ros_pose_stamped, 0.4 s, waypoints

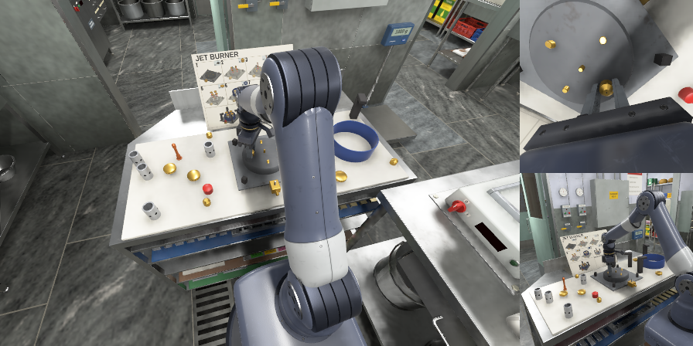R 556 34 67, 0 1 -100, -85 53 0, 24. Base. Head -14 52. Camera 14 136 647, 60 -15 -79, -24 -97 0
pose: {position: {x: 0.5557, y: 0.0336, z: 0.0672}, orientation: {x: -0.484, y: 0.875, z: 0.003, w: 0.003}}
gripper: {position: 0.0239}
base: {forward: 0.0000, left: 0.0000, turn_left: 0.000}
head: {pan: -0.244, tilt: 0.909}

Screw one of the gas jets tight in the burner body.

pose: {position: {x: 0.5558, y: 0.0333, z: 0.0675}, orientation: {x: -0.495, y: 0.869, z: 0.004, w: 0.001}}
gripper: {position: 0.0003}
